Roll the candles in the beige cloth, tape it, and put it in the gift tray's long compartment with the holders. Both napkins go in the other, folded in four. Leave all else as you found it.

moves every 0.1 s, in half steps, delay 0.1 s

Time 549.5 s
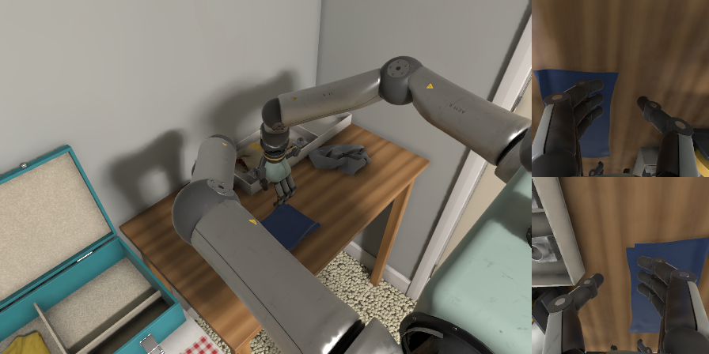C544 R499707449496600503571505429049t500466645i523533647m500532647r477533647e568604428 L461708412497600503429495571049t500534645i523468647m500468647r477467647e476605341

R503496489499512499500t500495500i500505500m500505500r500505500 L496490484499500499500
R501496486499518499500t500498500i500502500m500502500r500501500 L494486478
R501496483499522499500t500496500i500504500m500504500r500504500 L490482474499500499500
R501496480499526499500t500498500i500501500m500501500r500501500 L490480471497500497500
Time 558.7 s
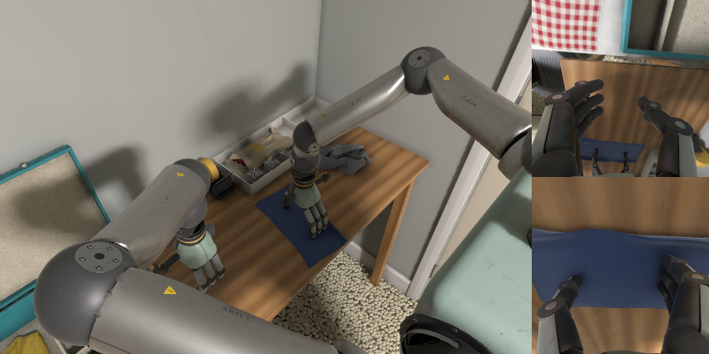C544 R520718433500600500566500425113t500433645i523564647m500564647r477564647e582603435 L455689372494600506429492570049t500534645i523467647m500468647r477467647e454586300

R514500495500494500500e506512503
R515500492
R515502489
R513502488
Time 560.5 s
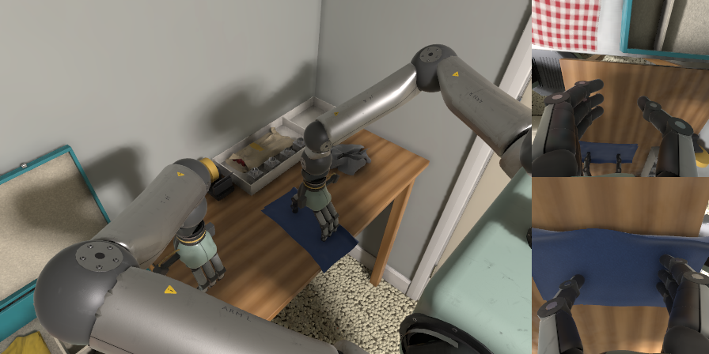C544 R526716429500600500571500429108t500437645i523563647m500563647r477563647e588603438 L456689372494600506429492570049t500534645i523467647m500468647r477467647e454586300

R502482496503500503500t500500499i500499499m500498499r500499499
R505490493503500503500t500496499i500502499m500502499r500502499
R506492489503500503500t500499500i500500499m500501500r500500499
R509494483504500504500t500499499i500498500m500498500r500498500
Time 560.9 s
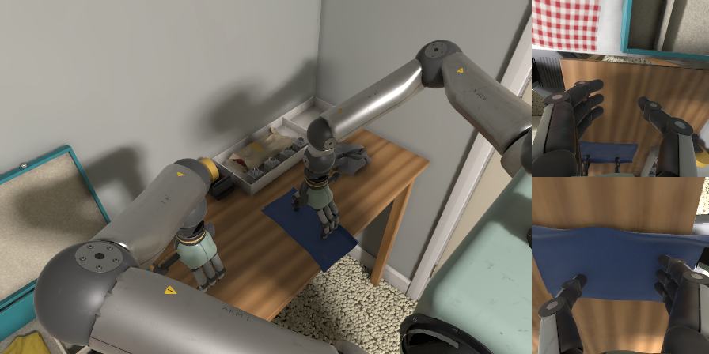C544 R527713428498600502571502429104t500439646i523561647m500560647r477561647e590601438 L456689372494600506429492570049t500534645i523467647m500468647r477467647e454586300

R514494479505500506500t500504499i500495500m500495500r500495500
R515494475507500507500t500504499i500495500r500495500
R515494472510500508500i500495500m500496500r500495500
R517496468510500508500t500502500i500495500m500495500r500495500
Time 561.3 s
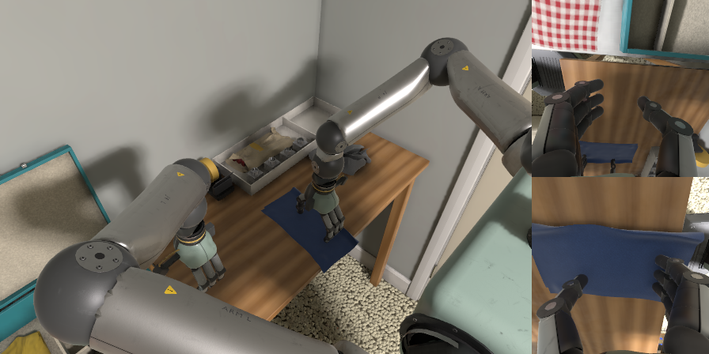C544 R529712424494600506570509430097t500442645i523556647m500557647r477556647e593600439 L456689372494600506429492570049t500534645i523467647m500468647r477467647e454586300

R519496467508500509500t500503500i500495500m500495500r500495500e506492500
R521496467508500509500t500506500i500495500m500495500r500495500e506494500
R523496466508500509500t500504500i500495500m500495500r500495500
R522496464509500510500t500506500i500495500m500495500r500495500
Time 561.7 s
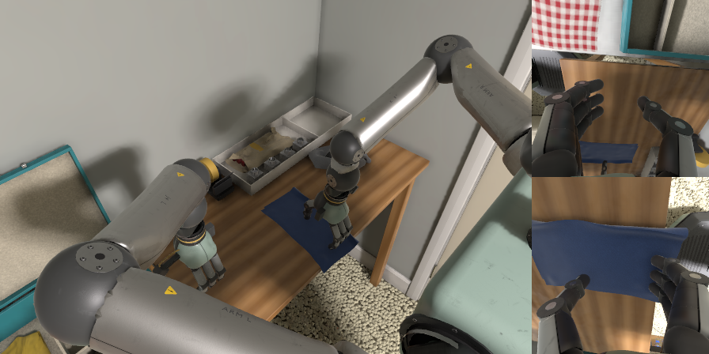C544 R533711417487598513570518431088t500446645i523551647m500551647r477551647e595599440 L456689372494600506429492570049t500534645i523467647m500468647r477467647e454586300

R523498466511500509500t500508500i500495500m500495500r500495500
R521498467511500509500t500509500i500495500m500495500r500495500
R518498470509500510500t500509500i500495500m500495500r500495500
R518498473508500509500t500507500i500495500m500495500r500495500
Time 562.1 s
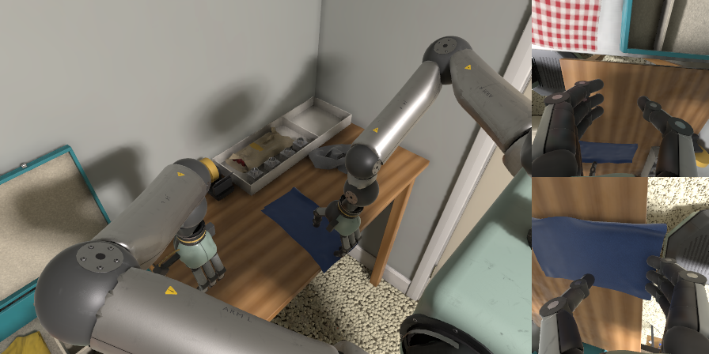C544 R537711411481596520568527432077t500452645i523546647m500546647r477546647e594600440 L456689372494600506429492570049t500534645i523467647m500468647r477467647e454586300

R519500477510500508500t500507500i500495500m500495500r500495500
R518500481510500508500t500504500i500495500m500495500r500495500
R514500482508500509500t500504500i500495500m500495500r500495500e485518498
R513502485508500509500t500505500i500495500m500495500r500495500e485520498
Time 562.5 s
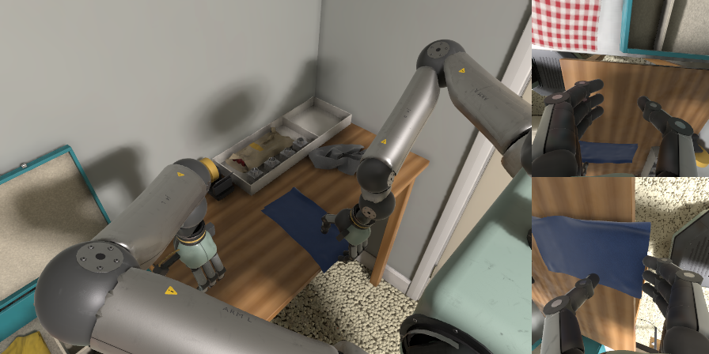C544 R540711406475593526566536434064t500459645i523540647m500541647r477540647e591601439 L456689372494600506429492570049t500534645i523467647m500468647r477467647e454586300

R513506485508500509500i500495500m500495500r500495500e478522496
R515508487511500509500t500505500i500495500m500495500r500495500e471522492
R513510488511500509500t500502500i500499500m500499500r500499500e469520487
R512512489508500509500t500505499i500497500m500497500r500497500
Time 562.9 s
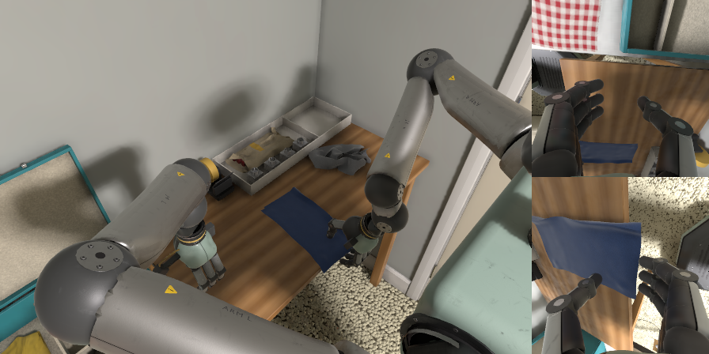C544 R543712403468589533563546437053t500464645i523534647m500534647r477534647e587605438 L456689372494600506429492570049t500534645i523467647m500468647r477467647e454586300

R509512489507500507500t500503500m500497500
R508512490508500506500t500505500i500495500m500495500r500495500
R505510493507500505500t500505500i500495500m500495500r500495500
R504510496504500504500t500501500i500499500m500499500r500499500
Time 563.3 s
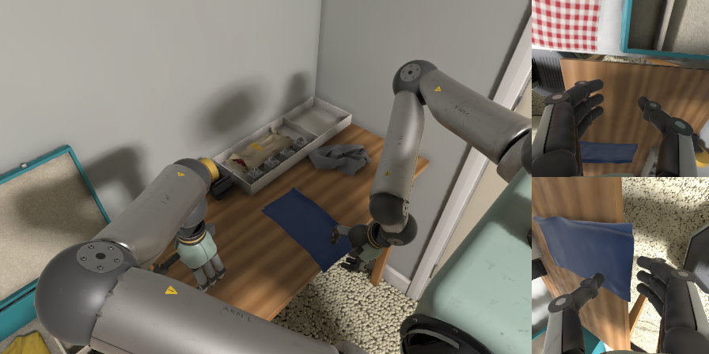C544 R545715402463585538560553440046t500468645i523531647m500531647r477531647e579610435 L456689372494600506429492570049t500534645i523467647m500468647r477467647e454586300

R503510497504500504500t500504499i500498499m500497499r500498499
R503512497t500501500i500498500m500498500r500498500
R501514499503500503500t500502500i500499500m500499500r500499500
R503512500t500504499i500498500m500498500r500498500
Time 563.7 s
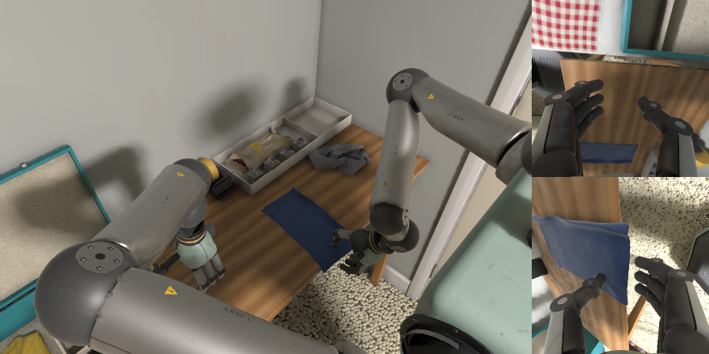C544 R545718402461583539559556441040t500471644i523528646m500528646r477528646e576614433 L456689372494600506429492570049t500534645i523467647m500468647r477467647e454586300

R503510497503500503500t500502500i500498500m500498500r500498500
R502508496i500499500m500499500r500499500
R500504497t500504500i500497500m500497500r500497500
R500502500t500499500i500500501m500499500r500500501
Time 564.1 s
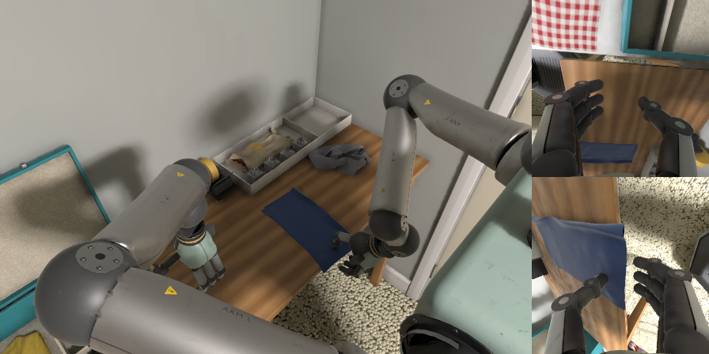C544 R545720402459582540558557442037t500473644i523527646m500527646r477527646e575617432 L456689372494600506429492570049t500534645i523467647m500468647r477467647e454586300

R499500501t500503500i500498500m500498500r500498500
R496498504t500499501i500499500m500499500r500499500
R494498505i500499500m500500501r500499500
R493498507m500501500
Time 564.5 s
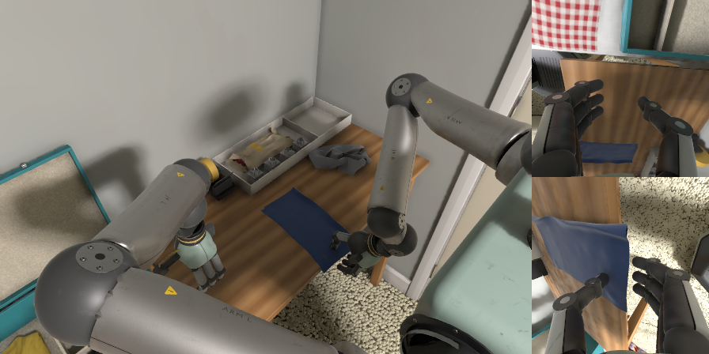C544 R544721403460582541558557442033t500474645i523526647m500525646r477525647e576617433 L456689372494600506429492570049t500534645i523467647m500468647r477467647e454586300

R493498507t500499500e526500514
R493498507e531506513
R496498504e528510513
R499498501
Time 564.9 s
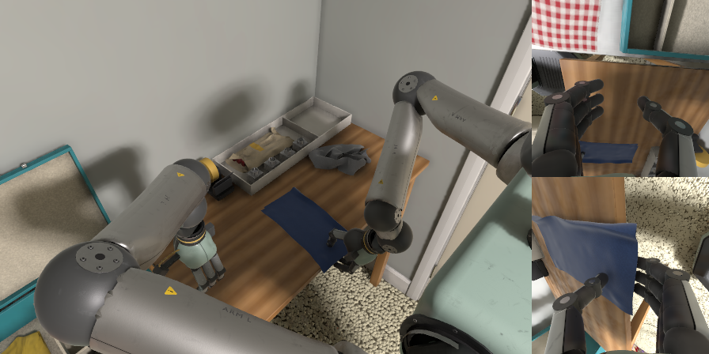C544 R542721405460582541558557442035t500473645i523526647m500526646r477525647e581617435 L456689372494600506429492570049t500534645i523467647m500468647r477467647e454586300

hold
hold
Rm500499500
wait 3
Ri500499500r500499500
Rt500504499i500498499m500499500r500498499
Rt500502500i500498500r500498500
hold
Rt500504499i500497500m500498500r500497500
Rt500501500i500499500m500500501r500499500
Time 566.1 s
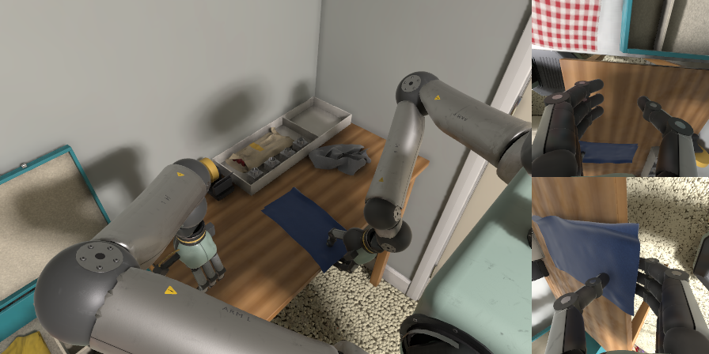C544 R542721405459582541558557442032t500475645i523524647m500525646r477524647e583618436 L456689372494600506429492570049t500534645i523467647m500468647r477467647e454586300

R502498496t500504499i500498499m500498499r500498499
R503496494t500500501i500499500m500499500r500499500
Rt500503501i500496500m500495500r500496500
R504496496
R506496495t500505500i500495500m500495500r500495500
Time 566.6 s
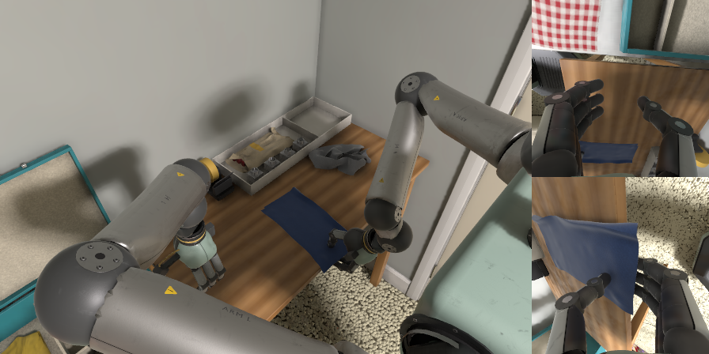C544 R542721405459582540558557442028t500477645i523522646m500523646r477522646e582618436 L456689372494600506429492570049t500534645i523467647m500468647r477467647e454586300

R505494493t500501500i500499500m500499500r500499500
R505496493t500505499i500498500m500498500r500498500
R504496496t500502500
R504496496499500499500t500505500i500496500m500495500r500495500
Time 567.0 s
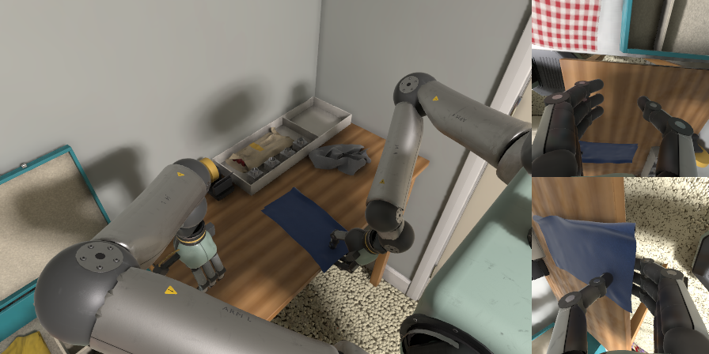C544 R543720404459582540558557442021t500480645i523518646m500519647r477518646e581618436 L456689372494600506429492570049t500534645i523467647m500468647r477467647e454586300

R504496496t500504500i500495500m500495500
R504496496499500499500t500505500m500495500r500495500
R505496493t500501500i500499500m500499500r500499500
R503496494499500499500t500505498i500498499m500498499r500498499
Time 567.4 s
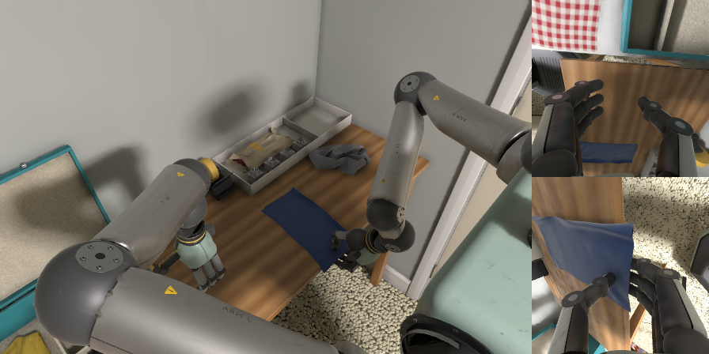C544 R543720404460583540558556442012t500484645i523514647m500515647r477514646e582617436 L456689372494600506429492570049t500534645i523467647m500468647r477467647e454586300

R503498494497500497500t500502500i500497500m500497500r500498500
Rt500504500i500496500m500495500r500496500
Rt500503501
Rt500504500i500496500m500495500r500496500
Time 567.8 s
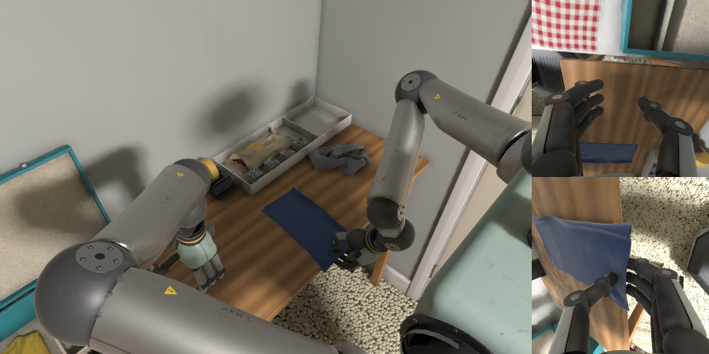C544 R544719403461584539559555441005t500488644i523511646m500511647r477511646e582617436 L456689372494600506429492570049t500534645i523467647m500468647r477467647e454586300

Rt500504500i500496500m500495500r500495500
Rt500505500i500496500m500495500
R503498497t500505500i500495500m500494499r500495500
Rt500501499i500495500m500492499r500495500
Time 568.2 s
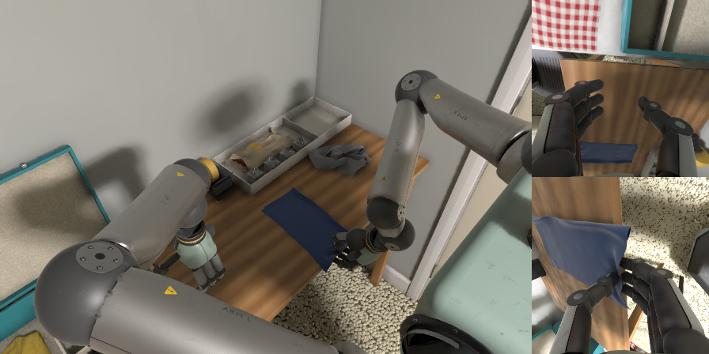C544 R544719403461584539559555441001t500490645i523507646m500508648r477506647e582617436 L456689372494600506429492570049t500534645i523467647m500468647r477467647e454586300

Rt500501499i500495500m500497499r500495500
Rt500505498i500499500m500495498r500499500
Rt500510497i500499499m500494497r500499499
Rt500513495i500498498m500492497r500498498
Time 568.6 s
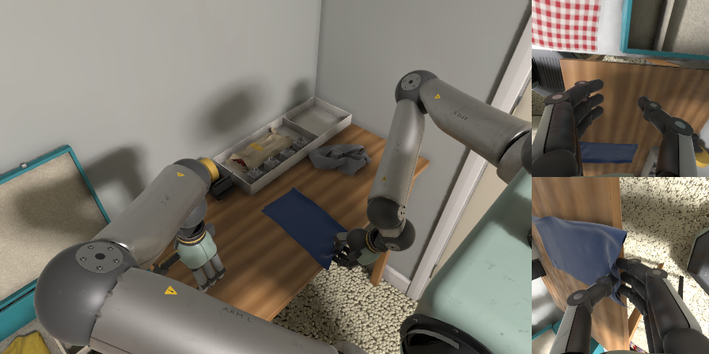C544 R544719403461584539559555441000t500489646i523502647m500507648r477502647e582617436 L456689372494600506429492570049t500534645i523467647m500468647r477467647e454586300

Rt500514494i500497498m500491496r500497498
hold
hold
hold
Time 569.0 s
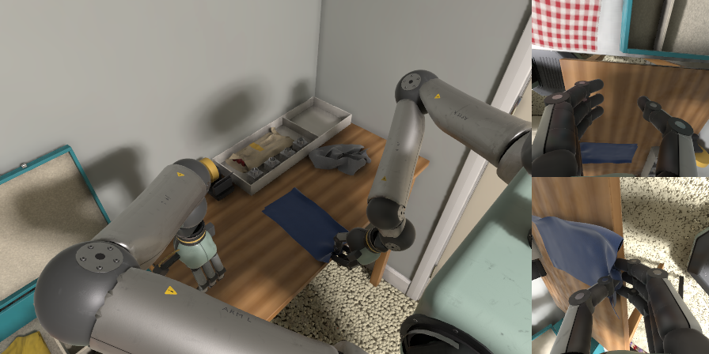C544 R544719403461584539559555441000t500492646i523501645m500509648r477500645e582617436 L456689372494600506429492570049t500534645i523467647m500468647r477467647e454586300

hold
hold
R501496499499500499500t500510496m500490496
R501492499t500509496i500501500r500501500
R500486497497502497500t500508496m500491496
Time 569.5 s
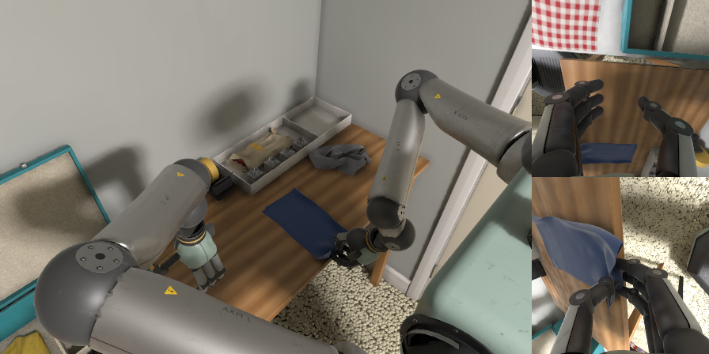C544 R544719403462584538559554441000t500493645i523500645m500510649r477499645e583616436 L456689372494600506429492570049t500534645i523467647m500468647r477467647e454586300

R500478497496502496500t500507497
R500474500496502496500t500506497
R500472500494502497500m500491497
R500470500493502495500
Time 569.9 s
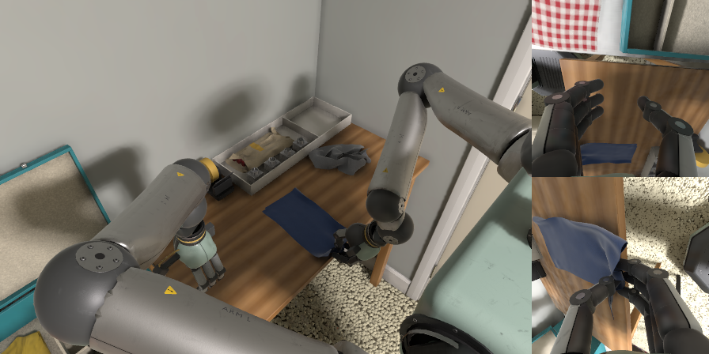C544 R544716403464586537560551439000t500493645i523501645m500510648r477500645e584612437 L456689372494600506429492570049t500534645i523467647m500468647r477467647e454586300

R500468500492502494500
R500468500493504493500
R499470501495504494500r500501501
R497472503493502495500
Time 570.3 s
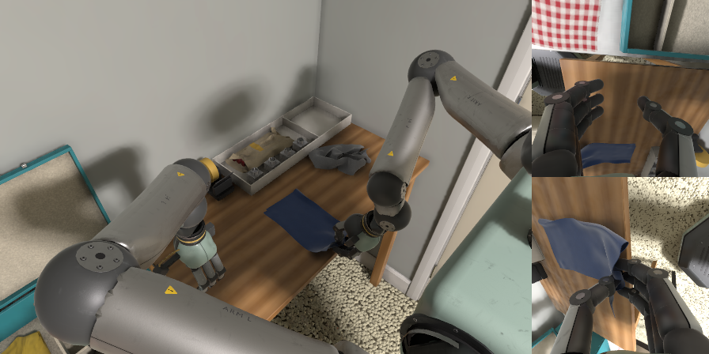C544 R543709403469589533561545435000t500493645i523502645m500510649r477500645e588605438 L456689372494600506429492570049t500534645i523467647m500468647r477467647e454586300

R497470503492502494500t500505498
R497468503492502494500
R496468504492502494500
R494468505490502492500
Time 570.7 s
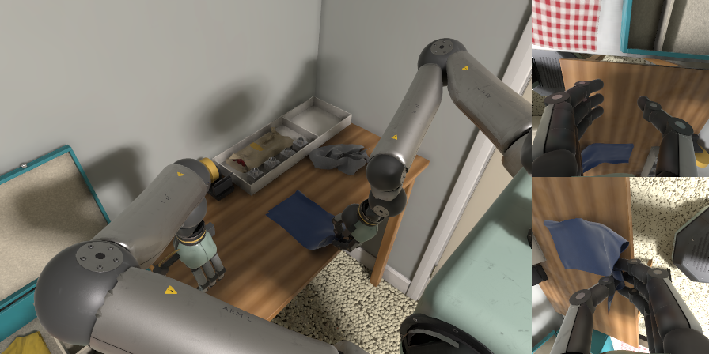C544 R543702404473592528562539432000t500493645i523502645m500510649r477502646e593600439 L456689372494600506429492570049t500534645i523467647m500468647r477467647e454586300

R494468508492502491500e524472503
R494472508492500491500e518474499
R494474508490502492500
R492476510492502494500
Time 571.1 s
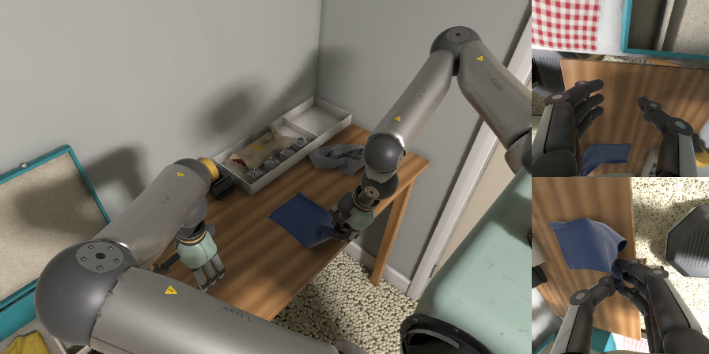C544 R541697406478595523563532429000t500493645i523502645m500510649r477502646e598594439 L456689372494600506429492570049t500534645i523467647m500468647r477467647e454586300

R492480510492502494500
R490484512492502491500
R489486515492502491500
R486488518492502494500
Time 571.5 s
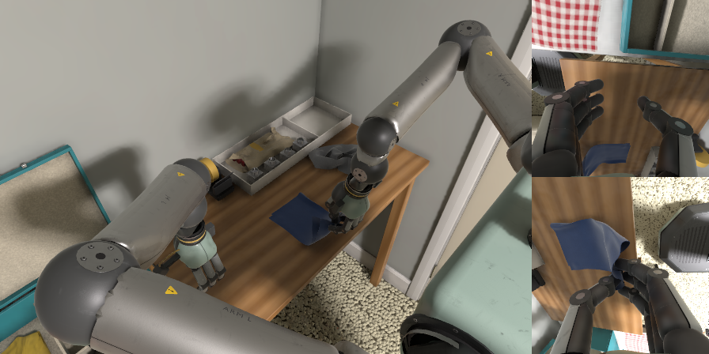C544 R539692408485598516564522426000t500493645i523502645m500510649r477502646e601591440 L456689372494600506429492570049t500534645i523467647m500468647r477467647e454586300

R485488519492502494500
R485490519492502491500
R483490520492502491500
R485492519492500494500
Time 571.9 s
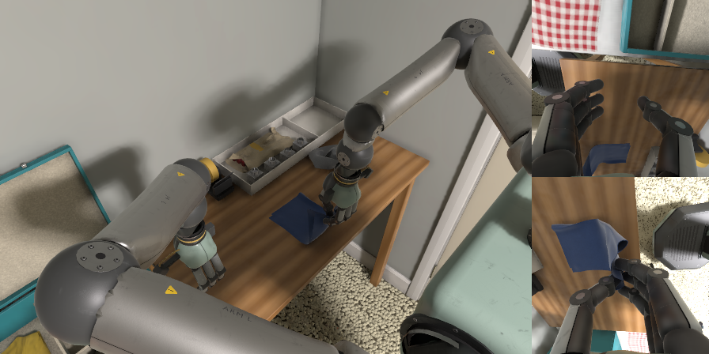C544 R536690412491599510564514424000t500493645i523502645m500510649r477502646e601591439 L456689372494600506429492570049t500534645i523467647m500468647r477467647e454586300

R488492516493500495500
R492494512
R494496508499502499500
hold
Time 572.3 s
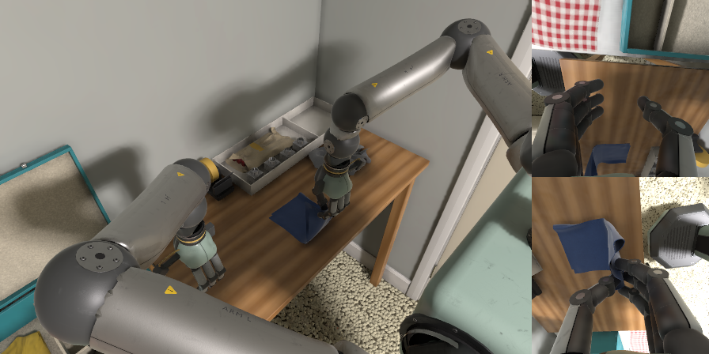C544 R533688416495600505564507423000t500493645i523502645m500510649r477502646e600591439 L456689372494600506429492570049t500534645i523467647m500468647r477467647e454586300

hold
hold
hold
hold
hold
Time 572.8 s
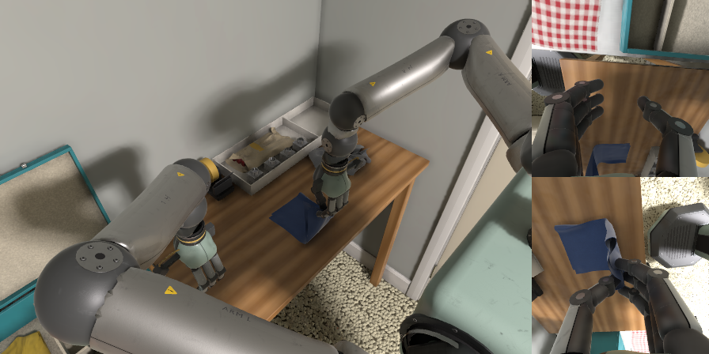C544 R533688417495600505563507423000t500493645i523502645m500510649r477502646e600591439 L456689372494600506429492570049t500534645i523467647m500468647r477467647e454586300

hold
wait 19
R499500501499498499500
R494500505499496499500
R490502509497492497500
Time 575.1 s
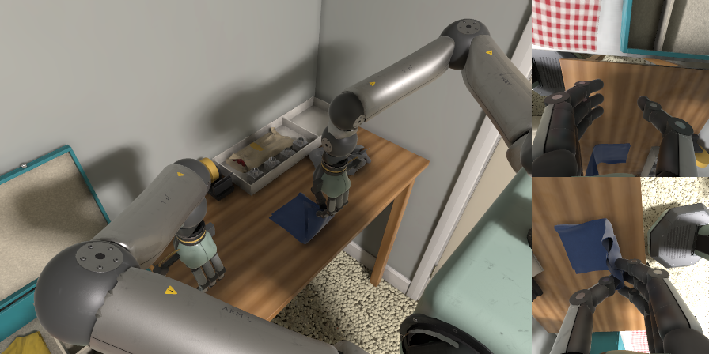C544 R532688417495600505563507423000t500493645i523502645m500510649r477502646e599591439 L456689372494600506429492570049t500534645i523467647m500468647r477467647e454586300

R484504512496490496500
R478506517496488496500
R476506522496486496500e471498492
R476508522496484496500
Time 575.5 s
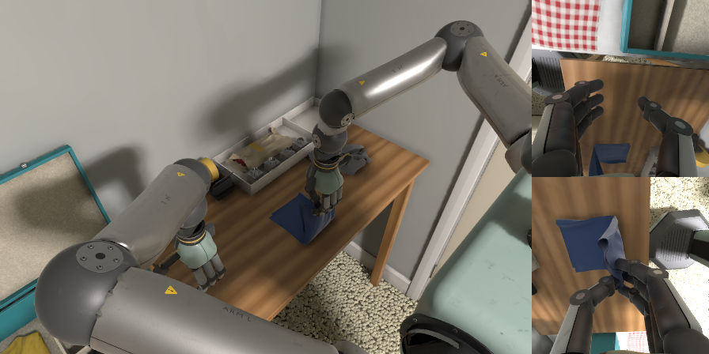C544 R529689420498600502569502428000t500493645i523502645m500510649r477502646e596591438 L456689372494600506429492570049t500534645i523467647m500468647r477467647e454586300

R474508521496484496500
R475510520496484496500
R475510520496486496500
R478510517494488497500
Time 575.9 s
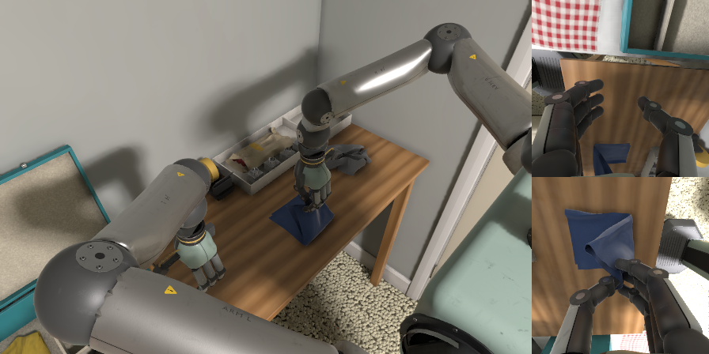C544 R523692425502600498577497437000t500493645i523502645m500510649r477502646e589592436 L456689372494600506429492570049t500534645i523467647m500468647r477467647e454586300

R479510516496488498500
R481514515499488499500
R482518513499490499500
R481522515499490499500
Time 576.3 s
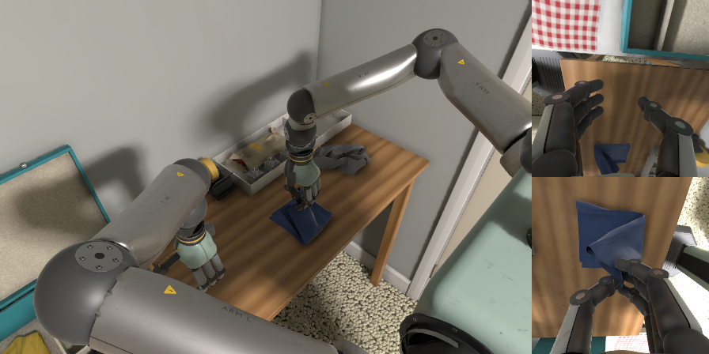C544 R518694429505600495583493444000t500493645i523502645m500510649r477502646e583594434 L456689372494600506429492570049t500534645i523467647m500468647r477467647e454586300

R482522516499490499500
R482522513497490500500
R484522512497490500500
R485522511497492500500
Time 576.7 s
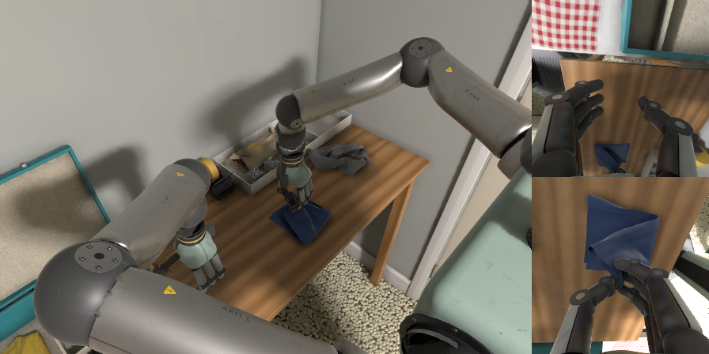C544 R514699432507600494586491450000t500493645i523502645m500510649r477502646e577597432 L455689372494600506429492570049t500534645i523467647m500468647r477467647e454586300

R488518508500494500500
R493512507500494500500
R496506504
R499502501
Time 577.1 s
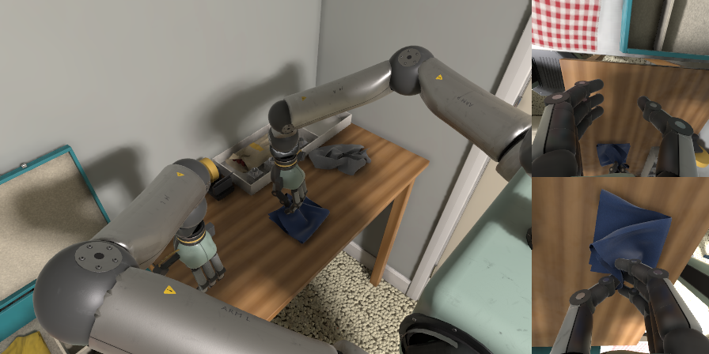C544 R510704434507599493589490455000t500493645i523502645m500510649r477502646e572600430 L455689372494600506429492570049t500534645i523467647m500468647r477467647e454586300

hold
hold
R504500502500504500500
R504502504500508500500
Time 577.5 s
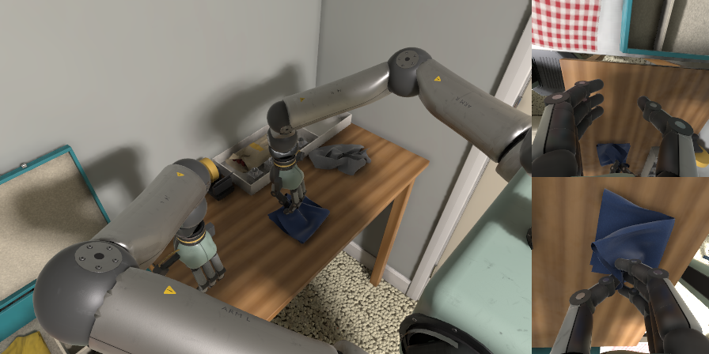C544 R510704435508599493589490456000t500493645i523502645m500510649r477502646e572600430 L456689372494600506429492570049t500534645i523467647m500468647r477467647e454586299

R505504509501514499500
R505506512501518499500
R506506513501522499500
R508508515501522499500
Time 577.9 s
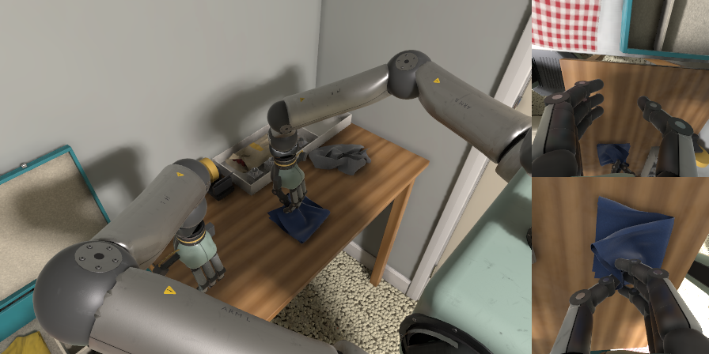C544 R510706437508599492584489446000t500493645i523502645m500510649r477502646e572602430 L455689372494600506429492570049t500534645i523467647m500468647r477467647e454586299

R508510515501522499500
R506510513501520499500
R505510512501518499500
R504510510501516499500
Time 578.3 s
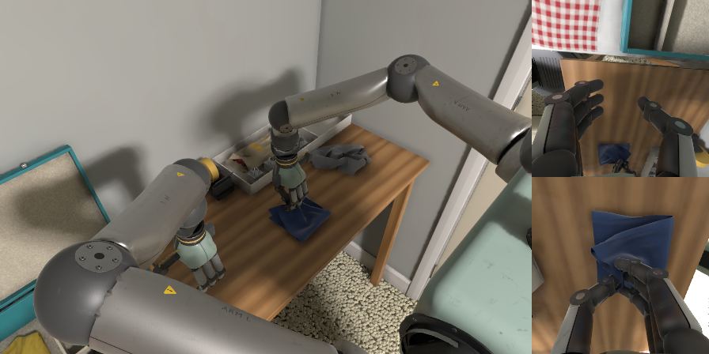C544 R511708440508599492574489433000t500493645i523502645m500510649r477502646e573605431 L456689372494600506429492570049t500534645i523467647m500468647r477467647e454586299

R504512510501514499500
R502514511503514500500
R504514510503514500500
R504512510501510499500
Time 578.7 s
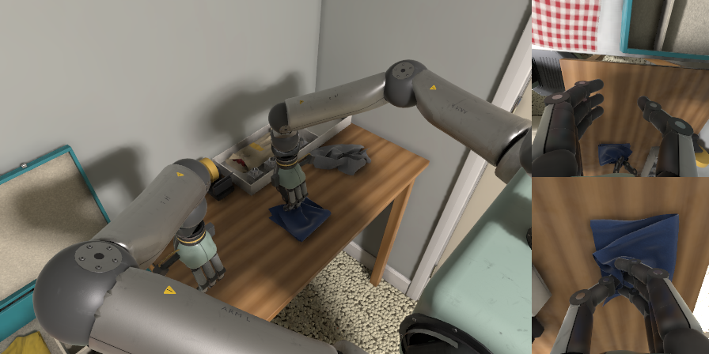C544 R512711442508599492566489426000t500493645i523502645m500510649r477502646e572608431 L456689372494600506429492570049t500534645i523467647m500468647r477467647e454586299

R503508506501508499500
R501504501
R503502500500502500500
hold
